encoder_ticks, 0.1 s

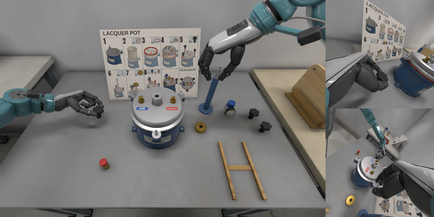R joints 86 40 -49 99 98 -88 -23, 502 -143 1033, 0 0 -100, 18 98 0, 18, tips 15 30 124, 21 63 125, 4 63 125. L joints 58 60 -64 78 141 -49 -8, 533 246 852, -28 -85 -45, -96 25 14, 17, tips 15 -25 124, 14 -69 125, 6 -45 64. Torso joints 234. Base. Head 0 50. Camera 176 0 1283, 64 0 -77, 0 -100 0
3021,2507,1491,3174,3162,1045,1782,18,15,30,124,21,63,125,4,63,125,2712,2731,1324,2935,3653,1491,1954,17,15,-25,124,14,-69,125,6,-45,64,234,0,0,2048,2047,2617

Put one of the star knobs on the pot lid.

3022,2507,1491,3173,3162,1044,1781,18,15,30,124,21,63,125,4,63,125,2681,2681,1371,2824,3730,1350,1843,2,15,-43,119,17,-51,120,6,-46,63,234,0,0,2048,2047,2616
